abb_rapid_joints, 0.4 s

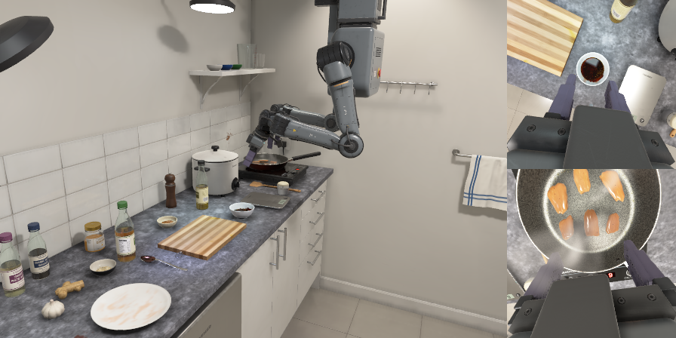R joints 11 1 10 89 7 -94 -17, 511 -332 202, 10 0 -99, 0 -100 0, 94. L joints -21 -1 16 130 -42 -83 42, 368 301 267, 41 10 -91, 24 -97 0, 46. Torso joints 772. Base. Camera -353 1788 708, 41 -87 -28, -90 -43 1
T_ROB_R: MoveAbsJ [11.2,1.4,10.0,88.6,6.7,-94.0,-16.9], vmax, fine, tool0;
T_ROB_R: g_MoveTo 94.0;
T_ROB_L: MoveAbsJ [-20.8,-1.2,16.3,129.7,-42.2,-82.7,42.0], vmax, fine, tool0;
T_ROB_L: g_MoveTo 46.3;
Set_torso [771.7];
Set_base [0.0,0.0,0.0];

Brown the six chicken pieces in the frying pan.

T_ROB_R: MoveAbsJ [10.9,-0.3,11.6,86.9,6.2,-86.3,-17.8], vmax, fine, tool0;
T_ROB_R: g_MoveTo 54.0;
T_ROB_L: MoveAbsJ [-20.8,-1.3,16.3,129.8,-42.3,-82.7,42.0], vmax, fine, tool0;
Set_base [-0.1,-0.1,0.0];
